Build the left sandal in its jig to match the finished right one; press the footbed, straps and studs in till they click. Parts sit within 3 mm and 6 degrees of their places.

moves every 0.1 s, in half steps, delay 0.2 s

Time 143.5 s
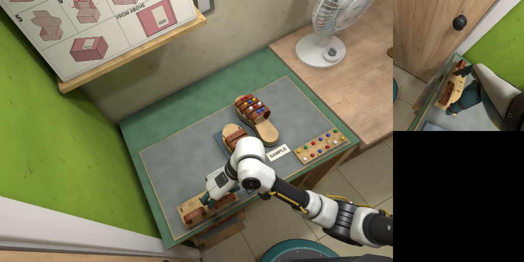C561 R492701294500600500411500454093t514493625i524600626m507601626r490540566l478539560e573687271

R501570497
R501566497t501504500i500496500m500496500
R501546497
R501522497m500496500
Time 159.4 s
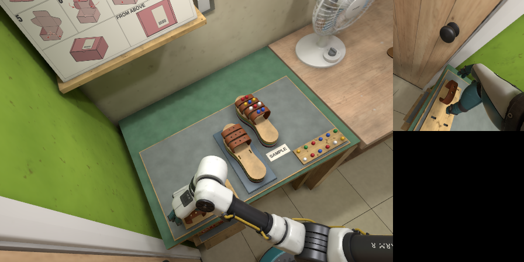C561 R468699282500600500411500454088t515495624i524598625m506598625r490540566l479539559e550678256

R499552496
R501548497t500506500i500495500m500495500
R501532497
R501516497t500506500i500495500m500495500
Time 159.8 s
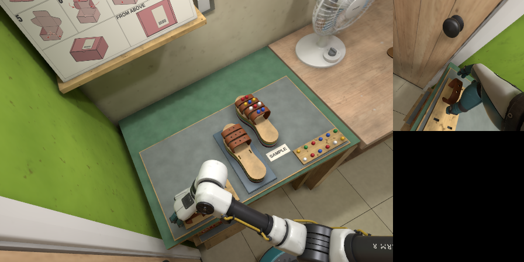C561 R467707281500600500411500454088t515495624i524598625m506598625r490540566l479539559e551679255

R501504497t500505500i500495500m500495500
Rt500506500i500495500m500495500
Rt500506500i500495500m500495500
Rt500502500i500499500m500499500
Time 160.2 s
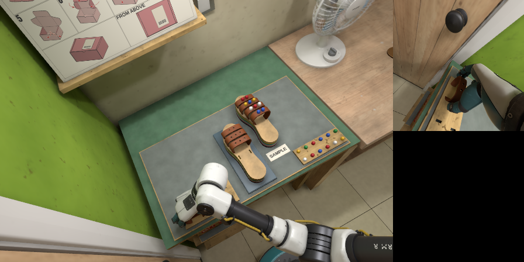C561 R467711281500600500411500454073t515503624i523591625m506591625r490540566l479539559e553680255

Rt500506500i500497500m500498500r500500499
Rt500511501i500495501m500496500r500500497l500500498
Rt500513501i500494501m500494500
Rr500500497l501500497
Rt501513500i499493500m500493500r500500497
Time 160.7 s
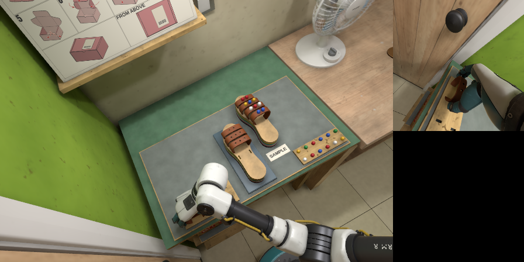C561 R467711281500600500411500454072t515504624i524590625m506590625r491540565l479539559e553680255

Rl501501497
Rr499500497
hold
R502496496r500500497l500500498
R501484497
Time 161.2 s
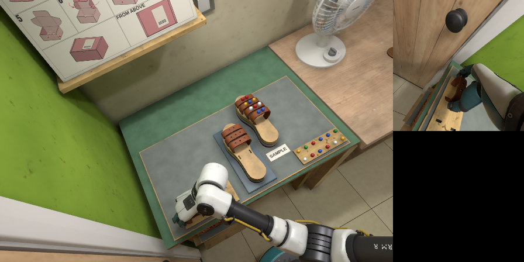C561 R467711281500600500411500454070t515504625i523590626m506590625r490540560l479540554e553680255

R501466497r500501498l500500498
R501440497
R503422501
R518426517r500501499l500501499
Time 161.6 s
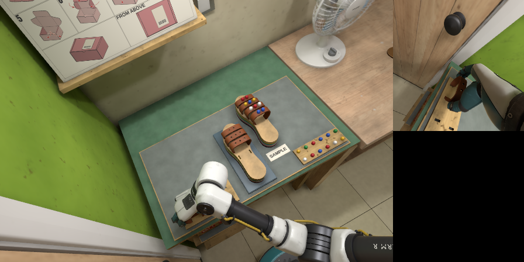C561 R467705281500600500411500455070t515504625i523590626m506590625r490541557l479540552e551679255

R536440536501500502500
R553468554504500502500
R560486561504500502500r499501499l500501499
R564498563504500499500
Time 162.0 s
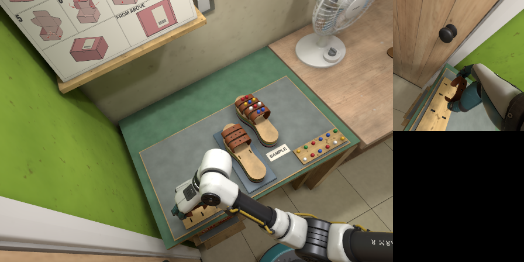C561 R473693288499600502411499455070t515504625i523590626m506590625r490542557l478541551e553679262

R561500563506500501500
R560500561504500502500
R563500562504500502500
R564498563504500502500
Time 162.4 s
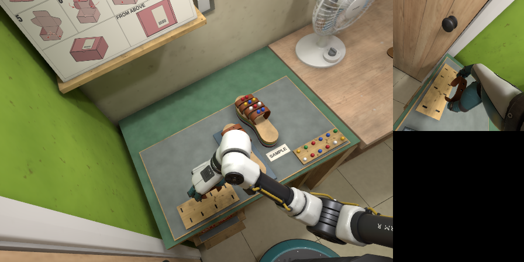C561 R484694300498600505411500455070t515504625i523590626m506590625r490542556l478542551e562682272

R564500563504500502500
R562500564504500502500
R561500563506500501500
R561500563506500501500
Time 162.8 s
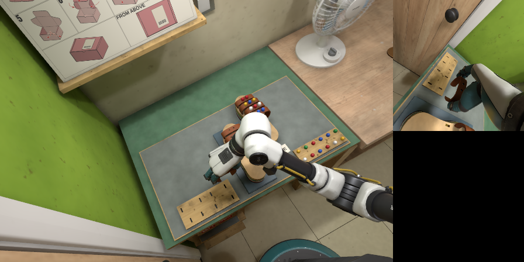C561 R496694313496600507411500454070t515504625i523590626m506590625r490542556l478542551e579682288

R561500560504500502500
R555498554504500502500
R543498543504500502500
R523498523
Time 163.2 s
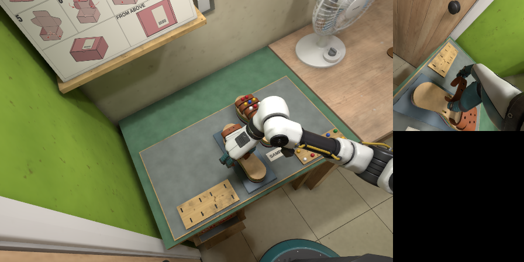C561 R510695328495599511411500454070t515504625i523590626m506590625r490542556l478542551e603671307

R507498507
R499496498
hold
hold
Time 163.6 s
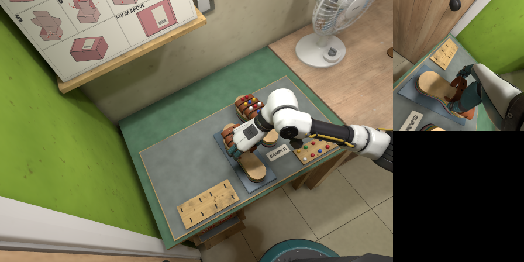C561 R513695331494599512411500454070t515504625i523590626m506590625r490542556l478542551e607667310

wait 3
R499498498
R498500497
hold
hold
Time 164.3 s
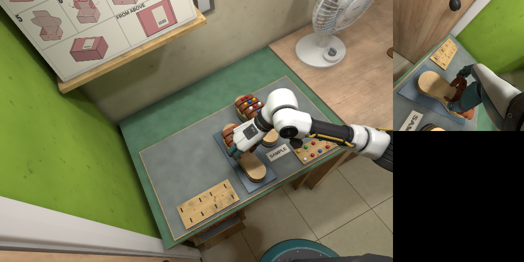C561 R513695331494599512411500454070t515504625i523590626m506590625r490542556l478542551e607667310

hold
R499500498
R499502498
R498504497
R498502497
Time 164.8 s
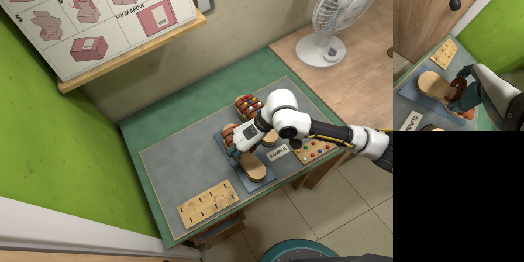C561 R513695331494599512411500454070t515504625i523590626m506590625r490542556l478542551e607667310

R501502497
R504500499
R506500498t499513500i500493500m500494499r500501500
R502500496
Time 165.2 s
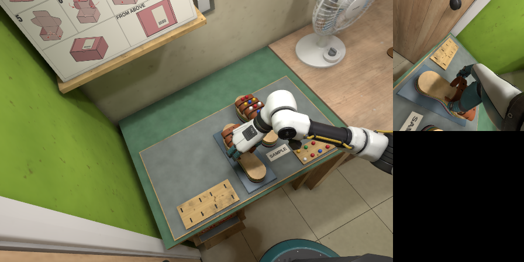C561 R513696331494599512411500454070t515504625i523590625m506590625r490542556l478542551e607667310

R497498495497500499500
R494498494
R496498498493500497500
R498498501489500495500
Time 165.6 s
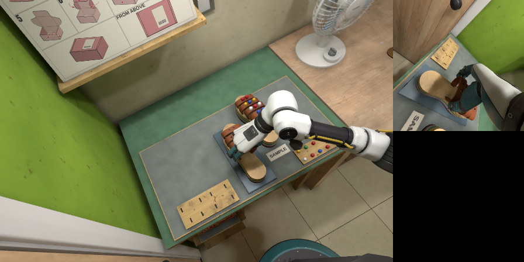C561 R513697331495599511411500454070t514504625i524589625m506590625r490543556l478542551e607668309

R497498507488500493500t501513500
R496500508488500493500
R496500505491500497500
R497500502493500497500
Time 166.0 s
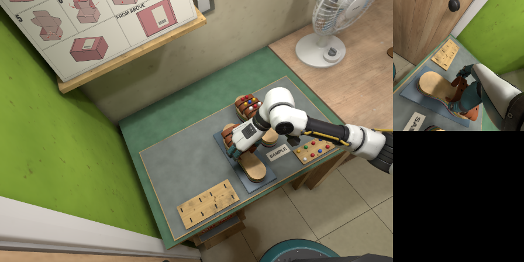C561 R513697331498600504411500455070t514504625i524589625m506590625r490543556l478542551e603667310

hold
hold
Rt502513500i500494500
hold
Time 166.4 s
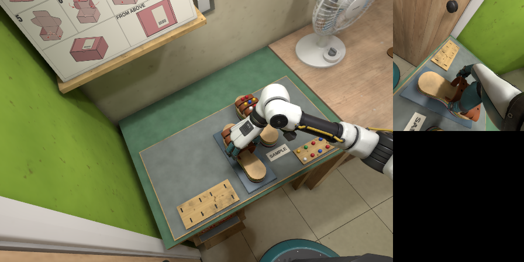C561 R512697332500600500411500454071t514504625i524589625m506590625r490543556l478542551e601667310

hold
Rt500507500i500497500m500497500
Rt499500500i499500500m499500500
Rt499498500i500502500m500502500
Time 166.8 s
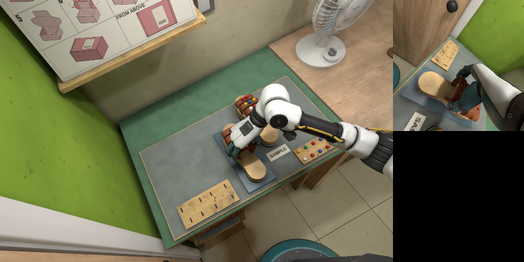C561 R512697332500600500411500455071t516504625i524589625m506590625r490543556l478542551e601667310

R501498497t499496500i500504500m500504500
hold
Rt500499500i500503500m500503500r500499501l500500501
Rr500498503l500499504
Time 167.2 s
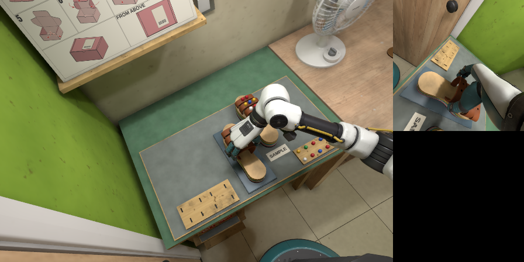C561 R512698332500600500411500455077t515500624i524592625m506592625r490543556l478542551e601667310

Rt501500500r500499503l501497504
Rr500498506l500499504
Rr500500504l500500502
R501486497r500500503l500500502
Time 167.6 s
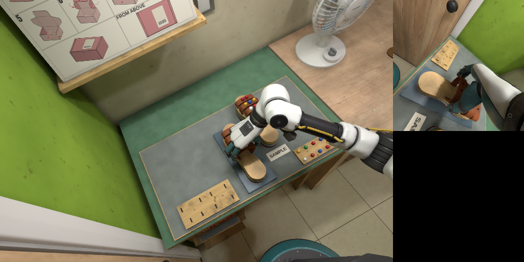C561 R512698332500600500411500455080t515500624i524594625m506594625r490541560l478540555e601667310

R501464497r500500502l501500502
R501452497500498500500t500512500i500488500m500488500r500499504l501499504
R501456497
R501472497t500511500i500488500m500488500
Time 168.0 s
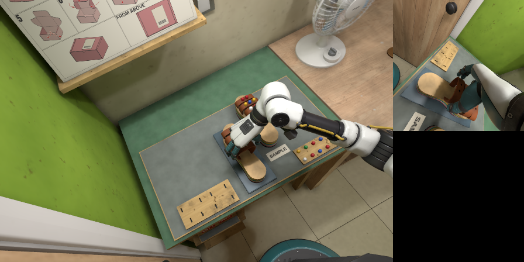C561 R512692332500600500411500454076t515501625i524592625m506592625r490541564l478540558e602665312

Rt500503500m500495500
Rt500503500i500495500m500495500
Rt500503500
hold
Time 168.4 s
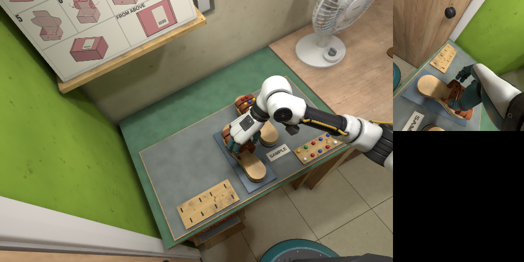C561 R513689332500600500411500454054t515512625i524580625m506580625r490540566l479539560e602664314

Rt500501500i500499500
R499498496t500506500i500496500m500497500r500500498l500500499
R499502496t500502500i500499500m500499500r500500499l501500500
R501508497t500506499i500497499m500497499r500500499l500500499
R501512497t500499500i500502500m500501500r500500501l500500501
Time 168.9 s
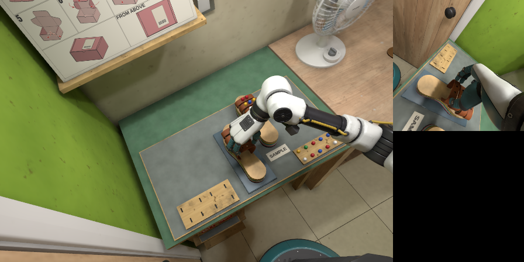C561 R513689332500600500411500454048t515515625i524577625m506578625r490540566l479539560e602664313

R502516499m500501500
R502522499t499498500i500503501m500502501
R502528499
R500532500i500501500
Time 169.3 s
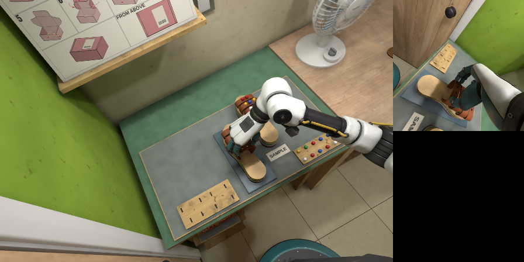C561 R512691332499600501411499454047t515516624i524577625m506578625r490540566l478539560e602665313

R501528502t501506500i500497500l501500499
Rt501512500i499494500m500496500r500500498l501500498
Rr500500497l501500497
Ri499494499m500495499
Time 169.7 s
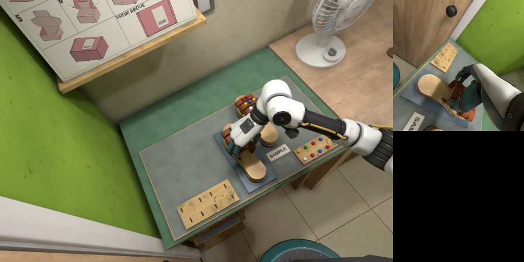C561 R513692331499600501411500454055t514511624i524581626m506581625r490540566l479539560e601665312

Rr500500497l500500497
hold
R498528501
R498532501r500501498l500501499
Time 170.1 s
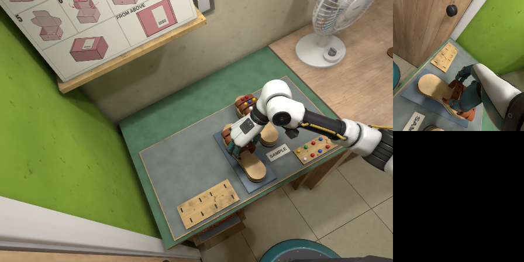C561 R513692332500600501411500454055t514512624i525581625m506582625r490540562l479539556e601666312

hold
hold
R501510502t501506500i499497500m500497500
R501488502t500501500i500500501m500500501r500499501l500499500
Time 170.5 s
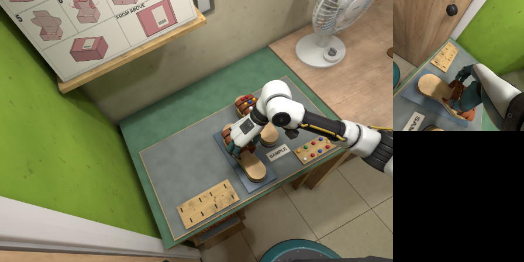C561 R512692331500600502411501454055t514511624i525580625m506581625r490541560l478540555e600666312

R499468503t500497500i500502500m500502500
R500450500t500502500i499498500m500499500r500500506l501499505
R502444496t501507500i499496499m500497499r500500504l501500504
R501450494t501511500i499494500m500495500r500501500l501501501
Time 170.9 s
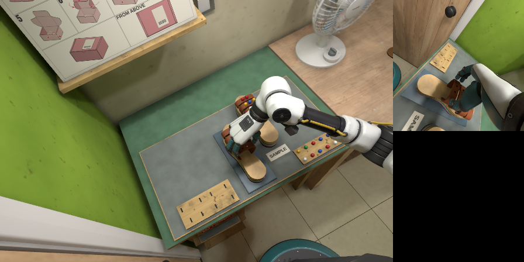C561 R512688333500600500411500454056t514511624i524581625m506583625r490540562l478539556e602663314

R499468496i500491500m500491500r500500501l500500501
Rt500510500i500489500m500489500
R499496498t500509500i500489500m500489500
Rt500499500i500499500m501500500
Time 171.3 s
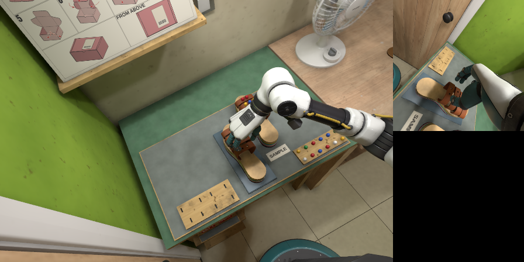C561 R513681332500600500411500454035t515522624i524572625m506573625r490540565l479539559e601660316

Rt500504499i500498499m500498499r500500499l500500499
Rt500502500i500498500m500496500r500500501l500500501
Rt500503500i500496500m500496500 B500501498
Rt500502501m500497501r500500501l500500501 B500504490
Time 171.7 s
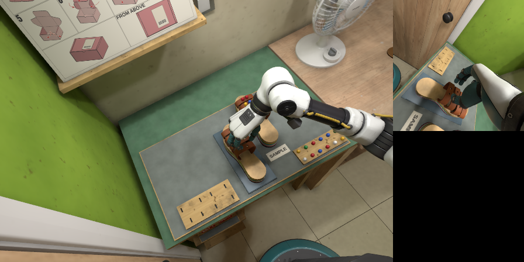C561 R513681332500600500411500454025t515527624i524567625m506568624r490540565l479539559e601660316

Rt500501500i500499500m499500500 B501510477
Rt500499500m500499500 B502517462
Rt500502500i500499500m500499500 B503523449
Rt499500500i500500501 B504527438
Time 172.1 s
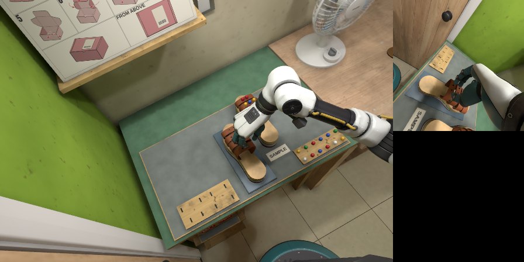C561 R517681334500600500409500458021t515529624i524564625m506566625r490540566l478539560e604660314

Rt500503500i500499500m500499500r500500499 B505529431
Rt499500500i500501500 B505531426
Ri500500499 B505532426
Rt500499500 B505531428
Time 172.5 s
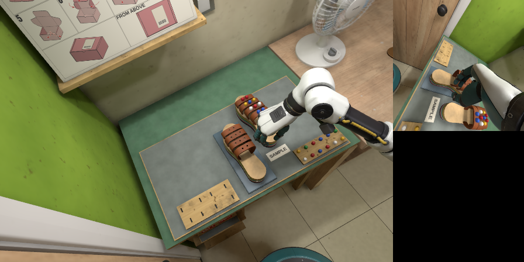C561 R538681332500600500402500478019t515530624i524564625m506565625r490540566l478539560e619660295

B505528434
Rr500500501 B504524442
B502520453
B501515466
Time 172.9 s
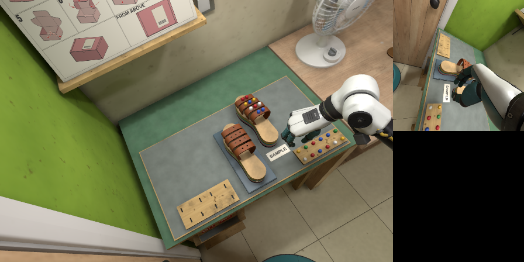C561 R556681329500600500400500497020t515529624i524564625m506565625r490540566l478539560e629660276

B501508481
hold
hold
hold
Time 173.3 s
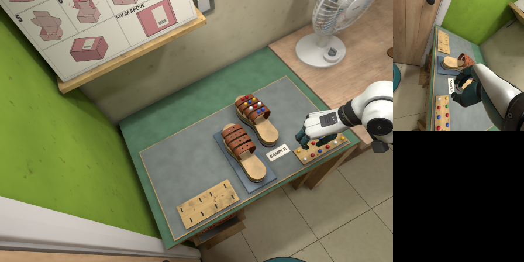C561 R562681327500600500400500504020t515529624i524564625m506565625r490540566l478539560e632660269

hold
hold
R501498497500510500500
R507502503500520500500
